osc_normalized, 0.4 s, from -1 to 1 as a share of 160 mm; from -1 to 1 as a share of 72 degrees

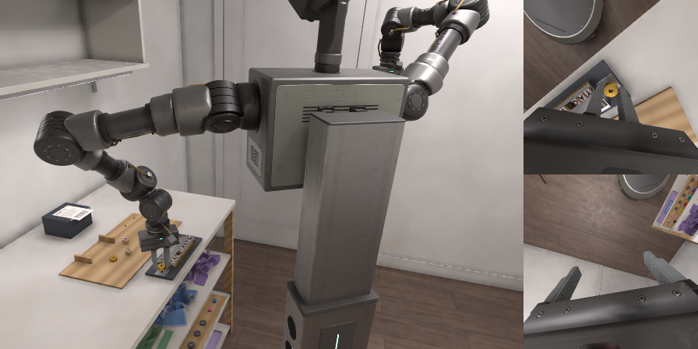R 419 -447 491, 0 0 -100, 0 100 0, 110. L 180 426 43, 0 0 -100, -16 99 0, 23. Base. Camera -763 423 742, 87 -29 -39, -29 -95 4

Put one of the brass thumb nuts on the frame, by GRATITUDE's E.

[0.000, 0.000, 0.000, 0.000, 0.000, 0.000, -1.00, 0.002, 0.001, -0.040, 0.000, 0.000, 0.000, 0.74, 0.000, 0.000, 0.000]
